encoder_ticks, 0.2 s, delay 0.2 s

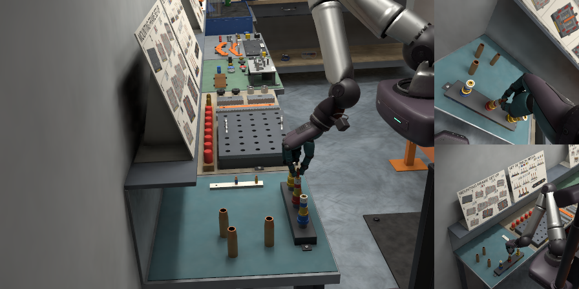R joints 40 59 48 141 33 -56 -50, 390 39 137, 0 0 -100, 100 -7 0, 0, tips 13 37 124, 18 55 126, 6 45 70, -10 41 63, -22 40 56. Torso joints 879. Base. Camera 650 1075 753, -5 -89 -45, -100 8 -6
2507,2716,2589,3655,2418,1411,1479,0,13,37,124,18,55,126,6,45,70,-10,41,63,-22,40,56,879,0,0,2048

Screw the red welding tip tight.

2506,2716,2588,3655,2418,1411,1479,2,18,33,124,16,59,126,6,45,69,-10,41,63,-21,40,55,879,0,0,2048
